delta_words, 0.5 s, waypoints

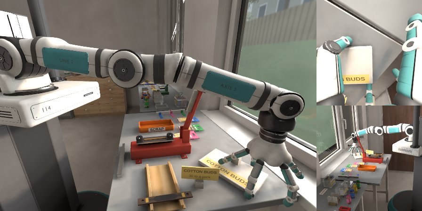R 312 372 358, 0 100 0, -30 0 -95, 138, tips 0 -75 147, 112 -36 129, 44 61 147, -48 66 147, -113 -37 129. Base. Camera 386, -1 32 95, 100 2 0

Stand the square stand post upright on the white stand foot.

R left 5 up 25 cw 1 close 8t500503500i500500500m497496500r504494500l500501500 B500500500
